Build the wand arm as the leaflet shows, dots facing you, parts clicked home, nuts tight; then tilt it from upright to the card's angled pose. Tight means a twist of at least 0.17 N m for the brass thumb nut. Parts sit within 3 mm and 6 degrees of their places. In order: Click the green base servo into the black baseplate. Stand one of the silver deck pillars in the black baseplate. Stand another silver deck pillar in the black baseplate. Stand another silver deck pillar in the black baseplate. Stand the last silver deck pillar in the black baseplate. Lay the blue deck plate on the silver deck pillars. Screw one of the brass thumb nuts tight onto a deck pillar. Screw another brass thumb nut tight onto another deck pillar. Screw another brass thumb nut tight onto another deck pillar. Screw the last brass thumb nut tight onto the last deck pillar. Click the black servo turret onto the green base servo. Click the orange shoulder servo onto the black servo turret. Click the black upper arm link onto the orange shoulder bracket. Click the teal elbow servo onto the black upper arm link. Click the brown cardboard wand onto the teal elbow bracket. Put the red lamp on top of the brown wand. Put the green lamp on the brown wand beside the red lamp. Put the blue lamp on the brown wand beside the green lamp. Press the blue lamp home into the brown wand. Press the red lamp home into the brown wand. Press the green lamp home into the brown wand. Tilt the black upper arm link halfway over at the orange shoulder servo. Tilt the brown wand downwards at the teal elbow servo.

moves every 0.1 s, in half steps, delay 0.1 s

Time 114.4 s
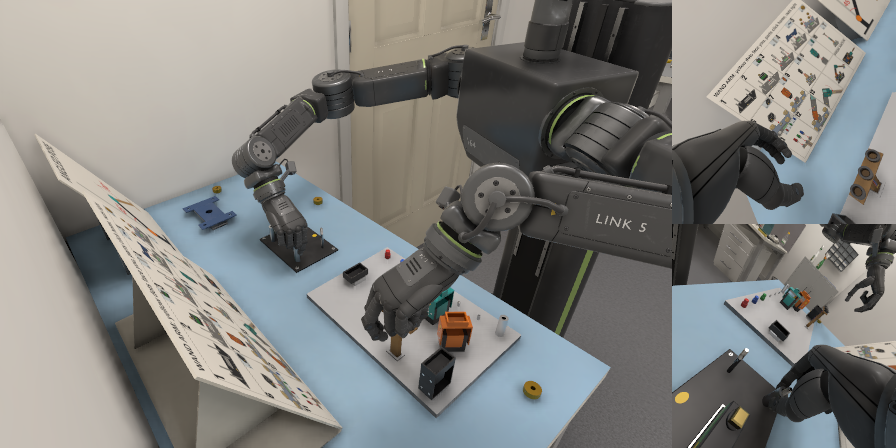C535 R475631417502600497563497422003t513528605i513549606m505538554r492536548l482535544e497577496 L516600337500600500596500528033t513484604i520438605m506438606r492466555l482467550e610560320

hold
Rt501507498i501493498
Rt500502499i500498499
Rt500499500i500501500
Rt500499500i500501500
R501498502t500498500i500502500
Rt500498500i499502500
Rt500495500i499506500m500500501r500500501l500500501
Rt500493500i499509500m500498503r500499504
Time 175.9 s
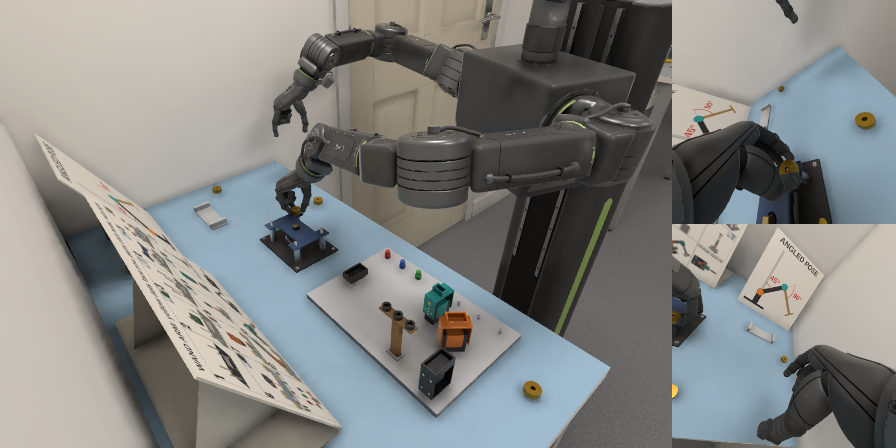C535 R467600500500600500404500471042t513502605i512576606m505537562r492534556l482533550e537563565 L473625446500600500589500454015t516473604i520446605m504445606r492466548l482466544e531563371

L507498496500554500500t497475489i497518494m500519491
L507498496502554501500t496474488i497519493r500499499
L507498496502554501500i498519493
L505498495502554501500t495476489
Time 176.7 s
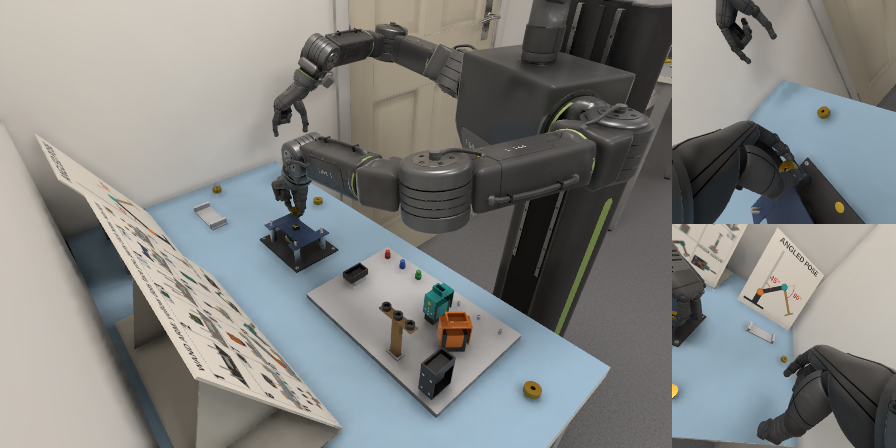C535 R467600500500600500404500471042t513502605i512576606m505537562r492534556l482533550e537564565 L474625446500600500548500412012t519470603i520447605m503445606r492464547l482465543e532571368

L503498490502546501500t488488495i499508497m501512495
Lt489491496i499504498m500511495
L498498491t490492497m499511496
Lt489492496m499513494
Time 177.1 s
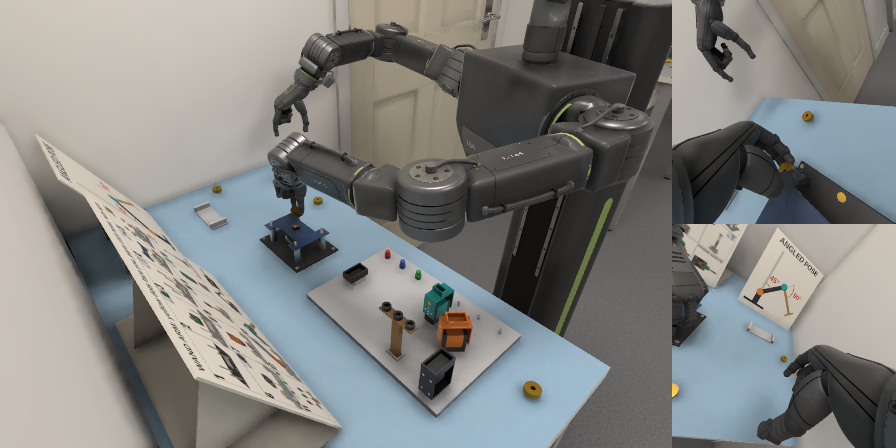C535 R468600500500600500404500471042t513502605i512576606m505537562r492534556l482533550e537564565 L474625446500600501524501403010t518470603i520450604m506444606r492464547l482465543e531576371

Lt488487494i499509497m499518492
Lt488484493i499510497m499519491
L498498493t495488495i499508497m500515493
L495498496t497496498i499502499m500505498
L490498497498500499500t500501500i499498500m500499500
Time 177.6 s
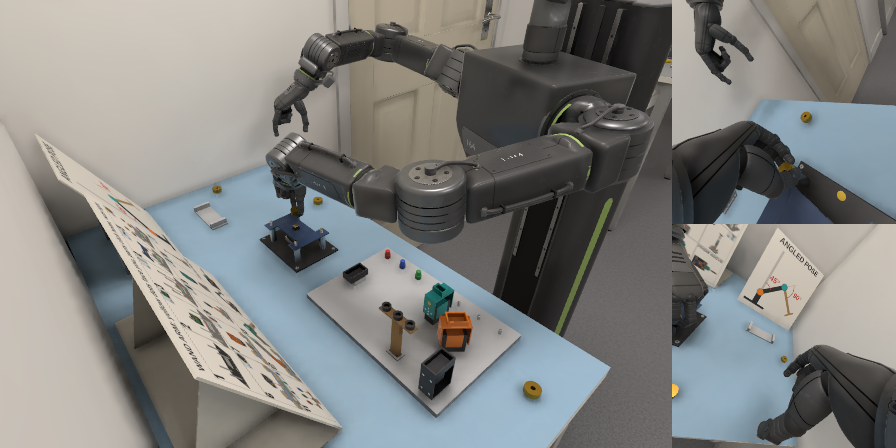C535 R468600500500600500404500471042t513502605i512576606m505537562r492534556l482533550e537564565 L474625446500600501522501403009t518469603i520450604m505444606r492464547l482465543e531576371

L492498500t499502500i500498500m500498500e493492517
L494496498t498502500i500498500m500497500
L496492499t497502500i500498500m500497500
L499486498t495507501i499495500m500495500r500501501l500500501
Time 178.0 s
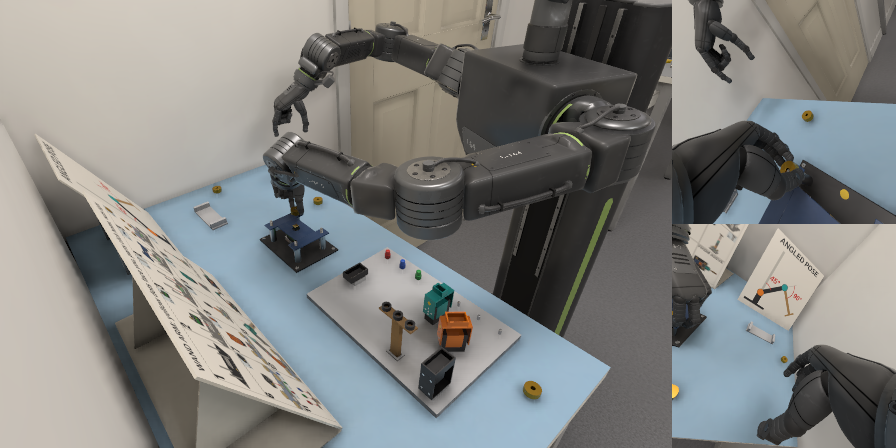C535 R468600500500600500404500471042t513502605i512576606m505537562r492534556l482533550e537563565 L473625446501600501522500402016t522473603i520446605m505442606r492464547l482465543e530576373

L499472498t492513501i499489500m500493500r500502503l501502502
L502458499t490514500i500489500m500495499r500501505l500501504
L505456504500490500500t495508500i501494500l500501503
L507462510500480500500r500500502
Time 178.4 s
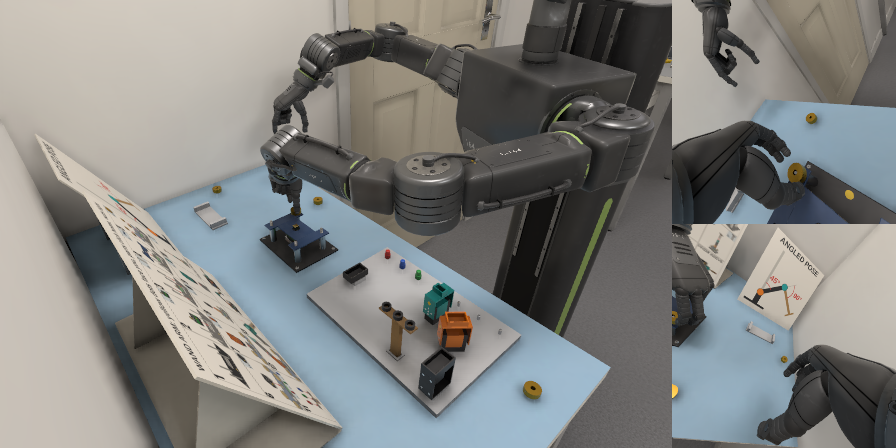C535 R467600500500600500404500471042t513502605i512576606m505537562r492534556l482533550e537563565 L472621446501600500522500403038t513486604i519435605m505435605r492466551l482467546e530574373

L512470524500468500500r500500503l500500501
L516478538500460500500l500500501
L521486550500454500500l500500501e496452515
L524492555500454500500r500500502l500500501e495446524
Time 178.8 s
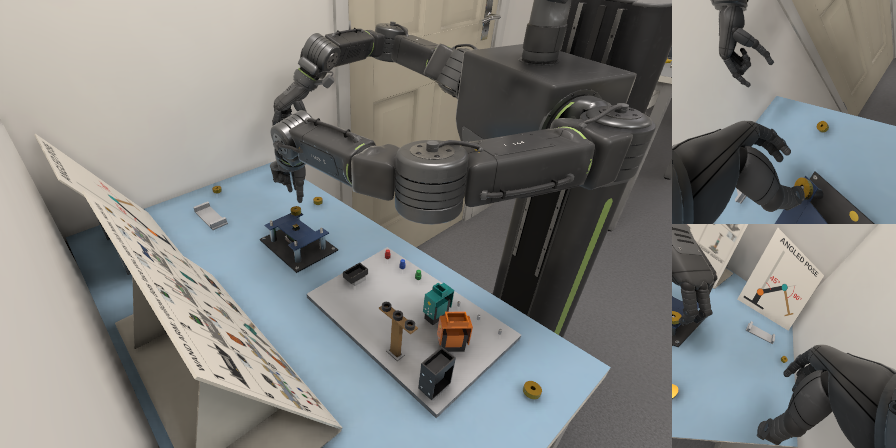C535 R467600500500600500404500471042t513502605i512576606m505537562r492534556l482533550e537563565 L474616450501600500539500408039t512487604i520435605m505435605r492466554l482467547e530568372

L526498557500454500500l500500501
L526502555502454501500l500500501
L526506555502452501500l501500502
L524510555502452501500
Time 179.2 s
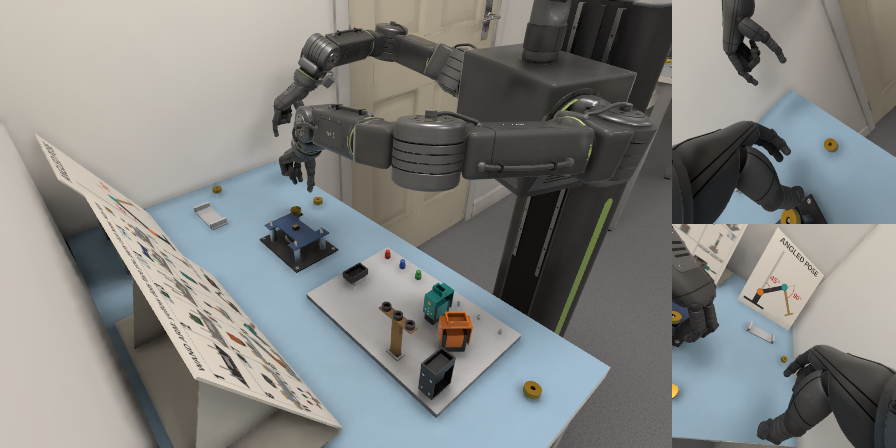C535 R467600500500600500404500471042t513502605i512576606m505537562r492534556l482533550e537563565 L478616459501600500562500421039t512487604i520435605m505435605r492466555l482467548e529560376

L524514555500452500500
L524518555500452500500e490504557
L523522552500452500500e488528557
L520526547500454500500e487548553
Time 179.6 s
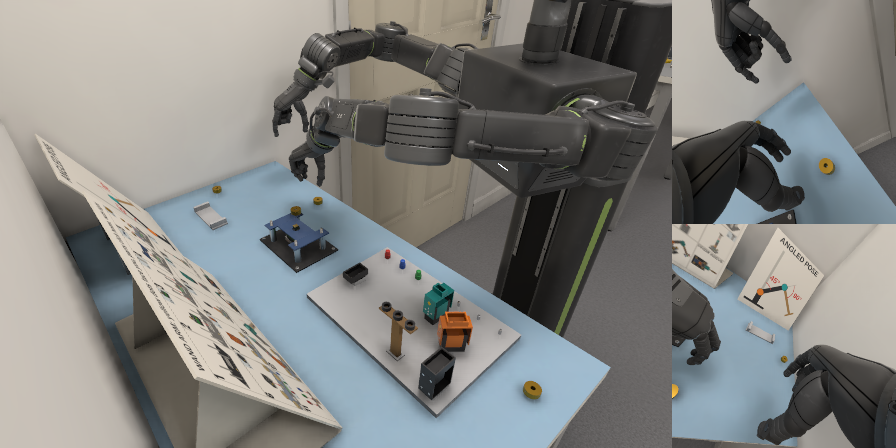C535 R468600500500600500404500471042t513502605i512576606m505537562r492534556l482533550e537563565 L481619468501600500580499441039t512487604i520435605m505435605r492466555l482467550e528555385

L517526536501458502500e490554543
L512526524501464502500e493554533
L509524513501474502500e496548522
L505522505e497542512
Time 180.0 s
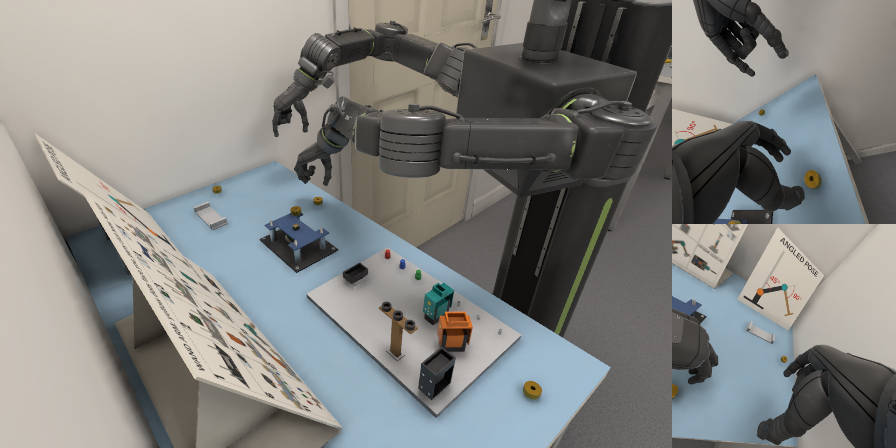C535 R467600500500600500404500471042t513502605i512576606m505537562r492534556l482533550e537563565 L483623474500600500592500461039t512487604i520435605m505435605r492466555l482467550e527563392

hold
hold
hold
hold
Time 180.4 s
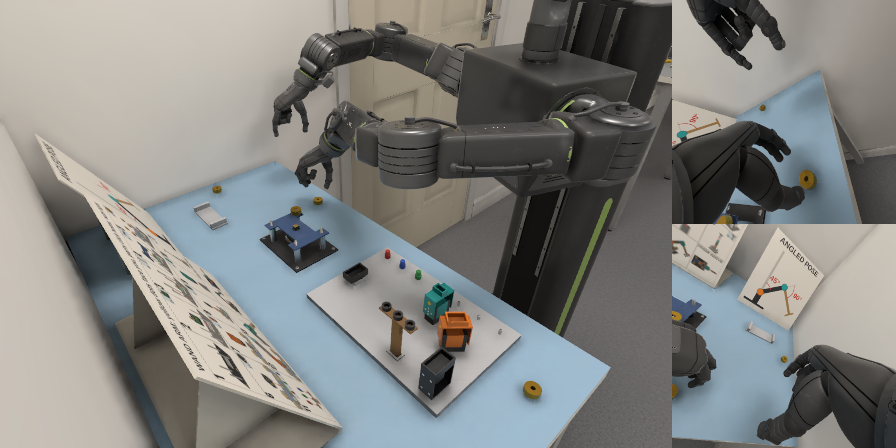C535 R467600500500600500404500471042t513502605i512576606m505537562r492534556l482533550e537563565 L483626474500600501593500464039t512487604i520435605m505435605r492466555l482467550e526568393

L502510499498502499500
L502522499e500530506
Re498502499 L502540499e501550502
L502552499e503566503
L502554499e506566502
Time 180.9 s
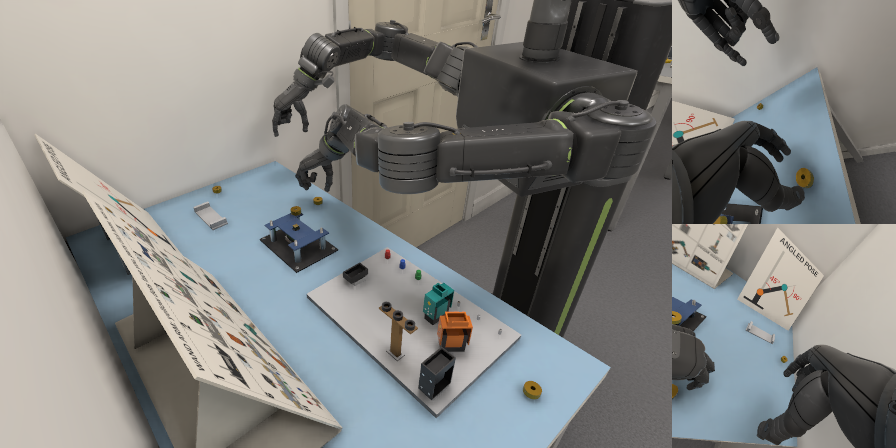C535 R467600500500600500404500471042t513502605i512576606m505537562r492534556l482533550e537562565 L484628475500600500593499464039t512487604i520435605m505435605r492466555l482467550e526572394

L501546498e505554504
L502528499e505536504
L502514499e503520503
Le501508502
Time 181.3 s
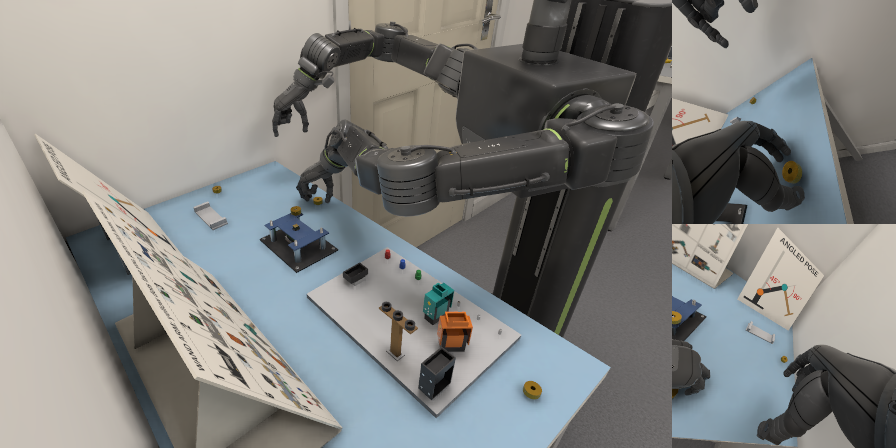C535 R467600500500600500404500471042t513502605i512576606m505537562r492534556l482533550e537563565 L483637474501600500593499464039t512487604i520435605m505435605r492466555l482467550e527581394

hold
hold
hold
Lt500495500i500504500m500504500
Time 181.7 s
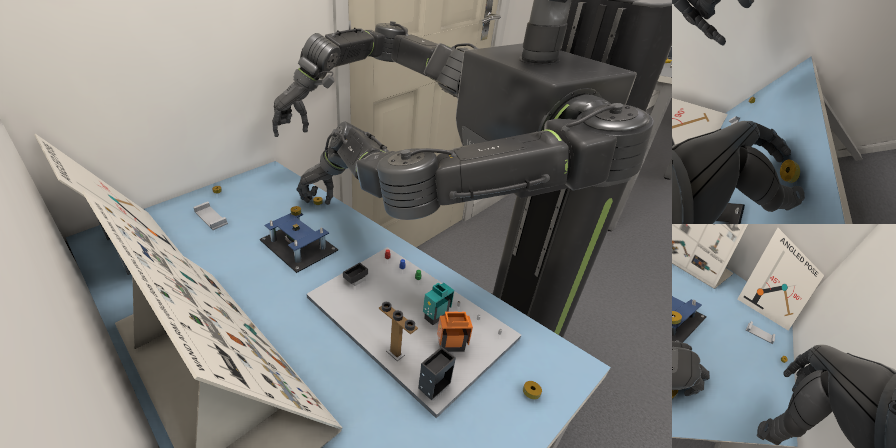C535 R467600500500600500404500471042t513502605i512576606m505537562r492534556l482533550e537563565 L483637474500600500593499464039t512487604i520435605m505435605r492466555l482467550e527582394

hold
Li500504500m500504500
Lt500496500i500504500m500504500
Lm500504500
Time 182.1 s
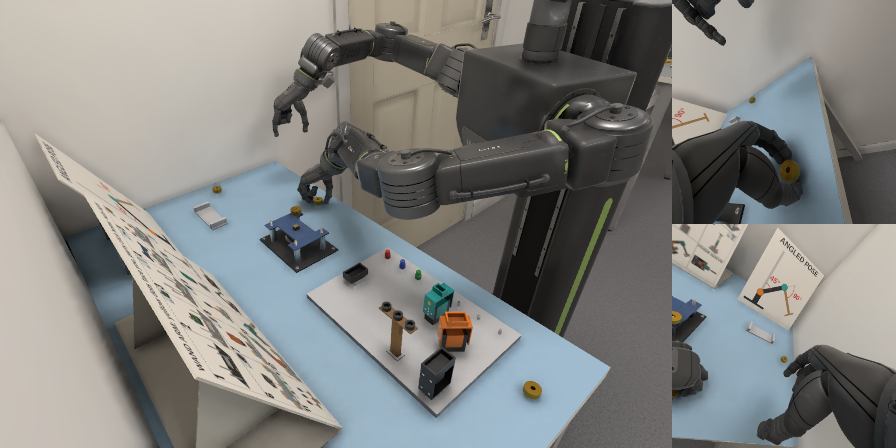C535 R467600500500600500404500471042t513502605i512576606m505537562r492534556l482533550e537563565 L483637474500600500593500464030t512482604i520439605m505439605r492466555l482467550e527582394

Lt500497500i500504500m500504500
Lt500497500i500504500m500504500
Lt500497500m500504500
Lt500497500i500504500m500504500
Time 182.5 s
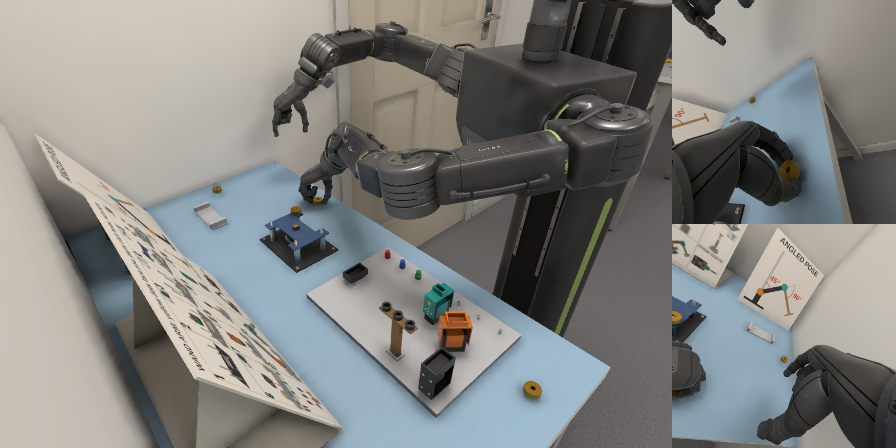C535 R467600500500600500404500471042t513502605i512576606m505537562r492534556l482533550e537563565 L483637474500600500593500464022t512479604i520444605m505444605r492466555l482467550e527582394

Lt500496500i500504500m500504500
Lt500501500m500499500
Lt501495499i499501500m500502499
Lt501489497i499503499m500504498r500500498l500500498
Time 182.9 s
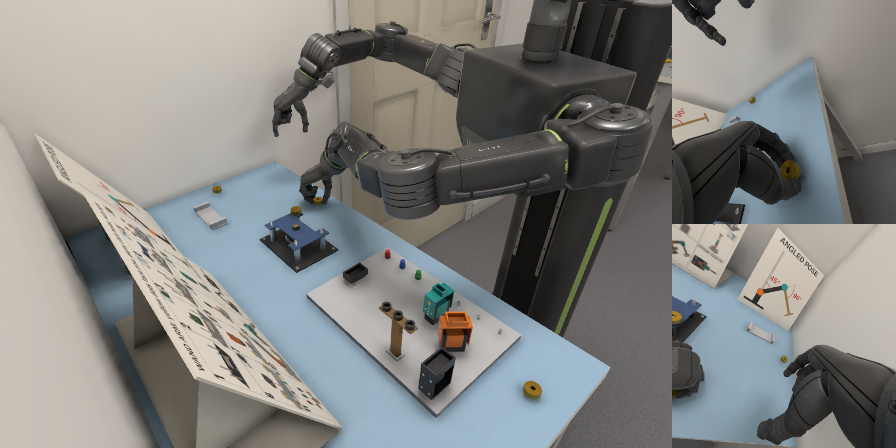C535 R467600500500600500404500471042t513502605i512576606m505537562r492534556l482533550e537563565 L483637474500600500593500464020t512479605i520446605m505445605r492466555l482467550e527582394

Lt501486497i499504499m500506498
L502496499t501490498i499504499m500504499r500500497
L502488499i499505498m500506498l500500498
L502474499t500490497i499506498r500500498e500502500
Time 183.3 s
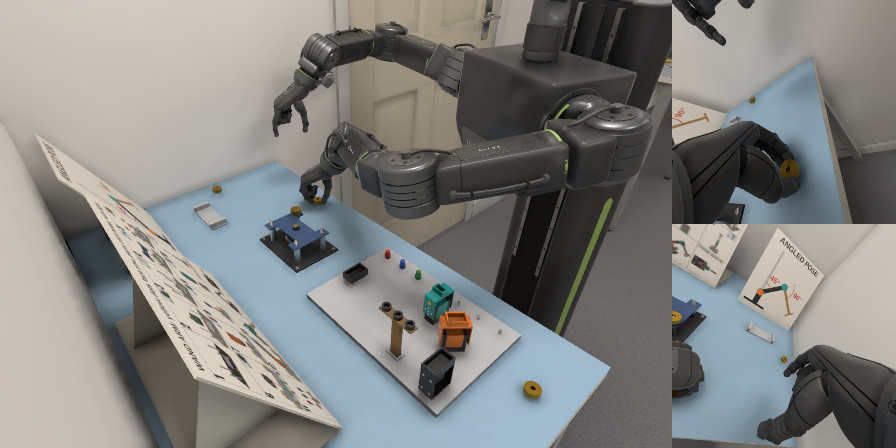C535 R467600500500600500404500471042t513502605i512576606m505537562r492534556l482533550e537563565 L484637474500600500593500464018t513476604i520445605m505446605r492466553l482467548e527582394

L502458499r500500498l501500498e499492498
L503444490500494500500r500500498l501499498e497482495
L503432476500484500500t501489497r500500498e496466484
L506430450500470500500r500500498l500500498e497462472
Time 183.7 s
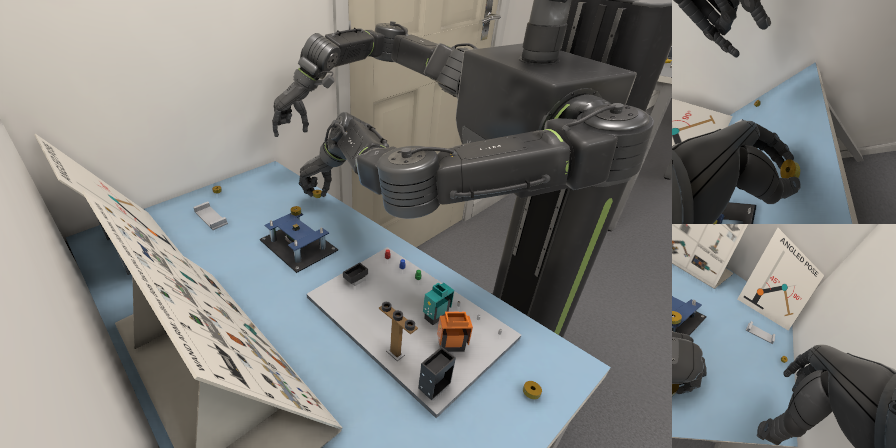C535 R467600500500600500404500471042t513502605i512576606m505537562r492534556l482533550e537563565 L484630474500600500594500465017t513476604i520446605m505447605r492466551l483466545e527580393

L509434424500460500500t501488497r500500498l500500498e499434452
L511444401500452500500t501486496i499507498m499507497e504412441
L513454387500450500500r499499498l500499499e510390441
L513462381498448499500e519384441
